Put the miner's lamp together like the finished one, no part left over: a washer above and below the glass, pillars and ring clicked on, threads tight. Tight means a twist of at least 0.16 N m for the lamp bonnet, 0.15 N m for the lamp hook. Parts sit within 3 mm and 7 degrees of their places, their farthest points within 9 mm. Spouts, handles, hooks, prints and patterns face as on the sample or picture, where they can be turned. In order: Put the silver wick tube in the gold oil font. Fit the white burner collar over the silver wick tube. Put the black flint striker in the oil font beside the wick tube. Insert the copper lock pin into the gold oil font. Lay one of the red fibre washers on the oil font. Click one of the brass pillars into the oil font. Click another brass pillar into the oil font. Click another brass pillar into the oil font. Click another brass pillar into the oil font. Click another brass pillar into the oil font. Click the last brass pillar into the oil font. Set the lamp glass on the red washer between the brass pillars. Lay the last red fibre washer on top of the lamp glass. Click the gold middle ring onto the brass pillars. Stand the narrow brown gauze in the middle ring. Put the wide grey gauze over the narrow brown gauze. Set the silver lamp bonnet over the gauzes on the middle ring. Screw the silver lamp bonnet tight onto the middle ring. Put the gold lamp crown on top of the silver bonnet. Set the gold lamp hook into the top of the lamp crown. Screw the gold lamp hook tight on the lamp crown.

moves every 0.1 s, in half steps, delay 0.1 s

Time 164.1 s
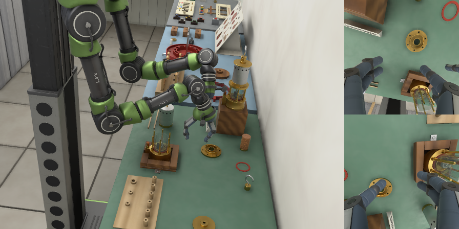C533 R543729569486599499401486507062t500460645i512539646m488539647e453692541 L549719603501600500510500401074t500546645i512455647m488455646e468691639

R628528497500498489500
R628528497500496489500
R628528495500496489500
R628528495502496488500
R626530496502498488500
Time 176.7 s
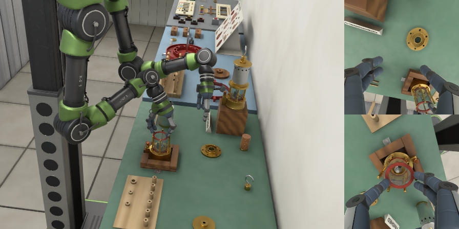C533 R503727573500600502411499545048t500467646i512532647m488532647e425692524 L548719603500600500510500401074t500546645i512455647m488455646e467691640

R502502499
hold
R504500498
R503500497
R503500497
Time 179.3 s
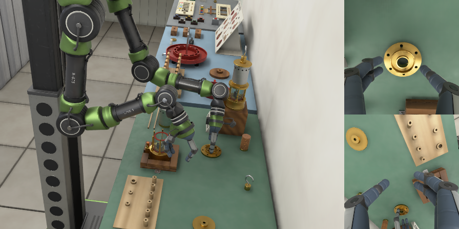C533 R521719524500600500411500546049t500466645i512532647m488532647e424692535 L561751589500600501485501401074t500546645i512455647m488455646e482686633

hold
hold
hold
L498502501
L496506500500502500500
R498500501 L496510500
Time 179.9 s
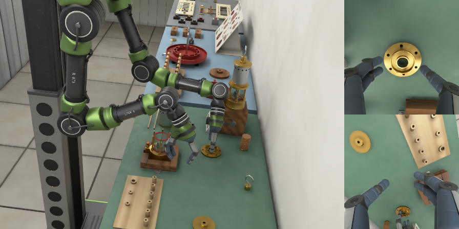C533 R522719523500600500411500546049t500466645i512532647m488532647e424692535 L561751589500600501485501401074t500546645i512455647m488455646e482686633

L496512500
L498512501
L498512501
L498512501
L498514501
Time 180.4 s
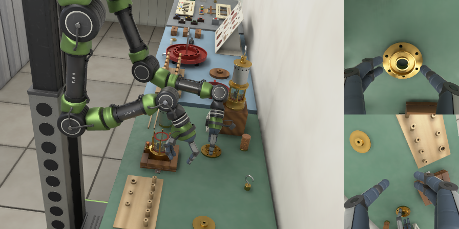C533 R522719523500600500411500546049t500466645i512532647m488532647e424692535 L561754589500600501484501401074t500546645i512455647m488455646e482686633

L498512501
L498510501
L498508501
L498508501
L498498501
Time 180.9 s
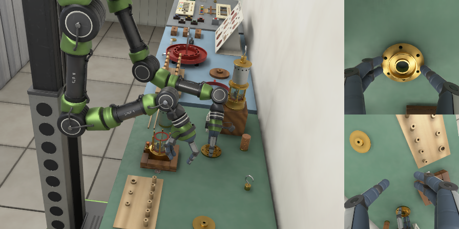C533 R522719523500600500411500546049t500466645i512532647m488532647e424692535 L561756589500600501484501401074t500546645i512455647m488455646e483685633

hold
hold
hold
hold
hold
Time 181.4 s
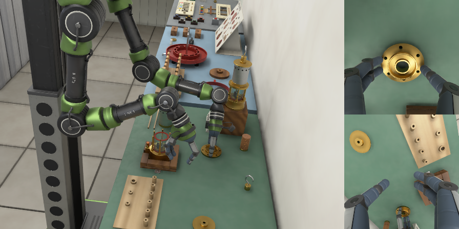C533 R522719523500600500411500546049t500466645i512532647m488532647e424692535 L561756589500600501484501401075t500547645i512455647m488455646e483685633

Lt500498500i500502500m500502500
Lt500495500i500505500m500506500
Lt500495500
Lt500495500i500505500m500505500
L498502501t500498500i500501500m500501500
L498504501t500487498i500509499m500510499
L498506501t500476496i500518498m500518498
Lt500470493i500523496m500523496
L499508503
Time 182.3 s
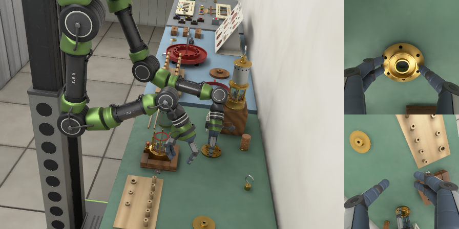C533 R521719523500600500411500546049t500466645i512532647m488532647e424692535 L561756589500600501484501401069t500543645i512457647m488458646e483685632

hold
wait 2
L496488502500498500500
L494466502
L496430502500494500500
L496400500499490498500
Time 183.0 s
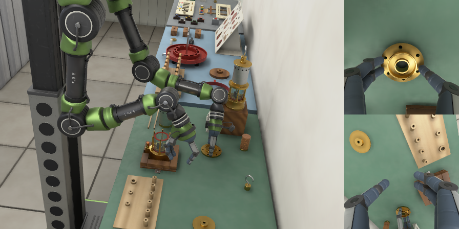C533 R522719523500600500411500546049t500466645i512532647m488532647e424692535 L561754589500600501485501401068t500543645i512457647m488458646e481686633

L481380495499486498500
L459378491500484500500
L431390481500482500500
L407410474501482502500
L387432467500482500500
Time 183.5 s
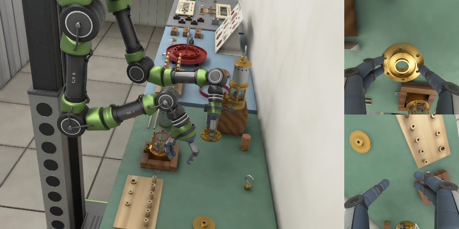C533 R522719523500600500411500546049t500466645i512532647m488532647e424692535 L553730587501600501496501400068t500543645i512457647m488458646e472689634

L377446464498484501500
L371456465498484501500
L371460465499486503500
L371464465501486502500
L370464463500486500500
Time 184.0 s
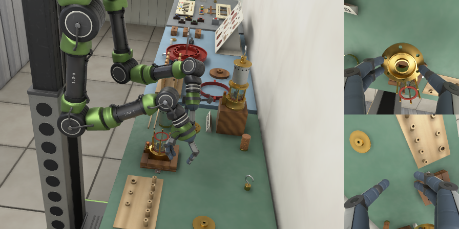C533 R521719523500600500411500546049t500466645i512532647m488532647e424692535 L530720580500600501507501400068t500543645i512457647m488458646e458692638

L370464463500484500500
L373468464498484501500
L387486469498484501500
L408510475498486501500
L442528485500490500500
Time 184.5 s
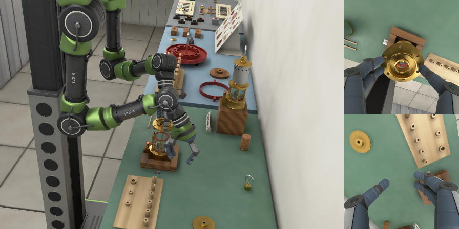C533 R521719523500600500411500546049t500466645i512532647m488532647e425692535 L500714572500600501519501402068t500543645i512457647m488458646e444693648

L472536494501494502500
L493526499
hold
L498502501
hold
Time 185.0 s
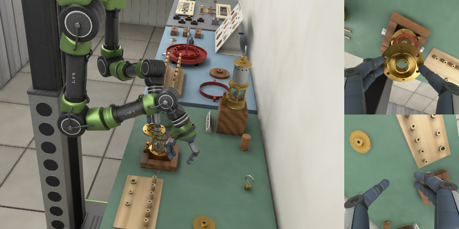C533 R522719523500600500411500546049t500466645i512532647m488532647e425692535 L496719570500600501523501403068t500543645i512457647m488458646e442693651

hold
hold
L528498506497498497500
L553500508
L553504508498498496500
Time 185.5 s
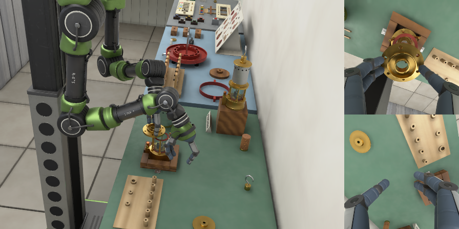C533 R521719523500600500411500546049t500466645i512532647m488532647e425692535 L498720571500600501524500403068t500543645i512457647m488458646e442693650

L530506505
L507508501
L498510501
L496510502
L496508502
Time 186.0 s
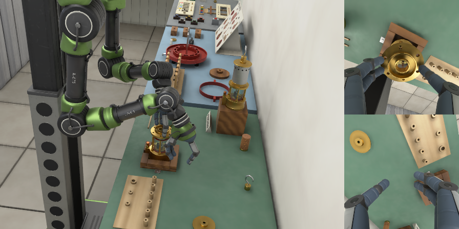C533 R522719523500600500411500546049t500466645i512532647m488532647e424692535 L503722571501600500524500403068t500543645i512457647m488458646e443693649

L498504501
hold
hold
hold
hold
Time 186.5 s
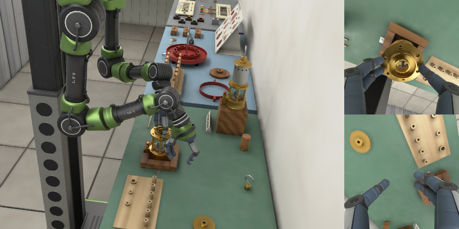C533 R522719523500600500411500546049t500466645i512532647m488532647e425692535 L503723571501600500524500403068t500543645i512457647m488458646e443693649

L496498502
L496502502
L498506501
L498508501
L498508501
L496506502
L496504502
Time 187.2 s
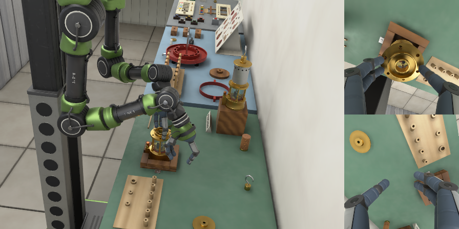C533 R522719523500600500411500546049t500466645i512532647m488532647e425692535 L503725571501600500524500403068t500543645i512457647m488458646e442693649

hold
hold
hold
L498506501
L498514501
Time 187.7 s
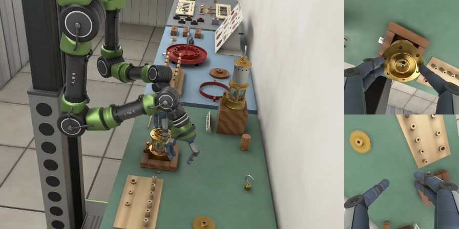C533 R522719523500600500411500546049t500466645i512532647m488532647e425692535 L503725571501600500524500403068t500543645i512457647m488458646e442693650

L496522502
L496528502
L497528503
L497524503
L497510503
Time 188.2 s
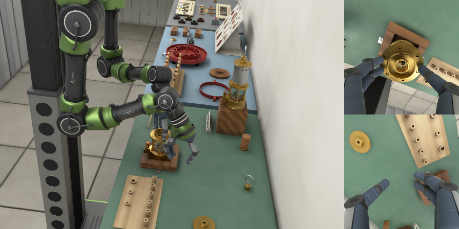C533 R521719523500600500411500546049t500466645i512532647m488532647e425692535 L503726571502600501524500403069t500542645i512456646m488457646e442693649

L497498503
L497496503
hold
hold
hold
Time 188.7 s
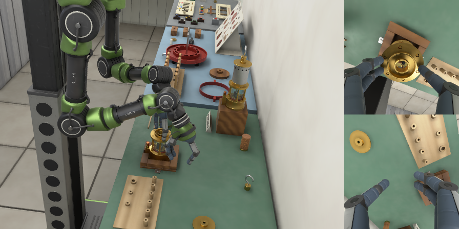C533 R522719522500600500411500546049t500466645i512532647m488532647e425692535 L503726571501600501524501403069t500542645i512457646m488457646e442693649

L496496502t500474495i500522497m500522497
L496494502t500486499i500512500m500512500
L496492502t500500501i500501501m500500501
Lt500505500i500496500m500496500
L496486502t500506501m500495500
L498482501t500505500
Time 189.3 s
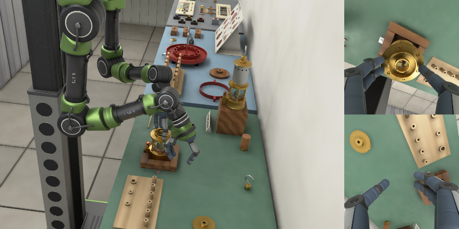C533 R522719523500600500411500546049t500466645i512532647m488532647e425692535 L503725571501600500524500403072t500545645i512456647m488456647e442693649

L500478500m500498500
L500480500
L498486501
hold
hold
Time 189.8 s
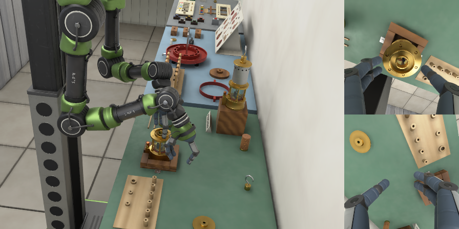C533 R522719523500600500411500546049t500466645i512532647m488532647e425692535 L503721571501600500524500403078t500548645i512453647m488453647e443693649

hold
Rt500500501
Rt500494503i500506502m500506502
Rt500481504i500519503m500519503
Rt500469501i500532501m500533501
Rt500469499i500531499m500534498
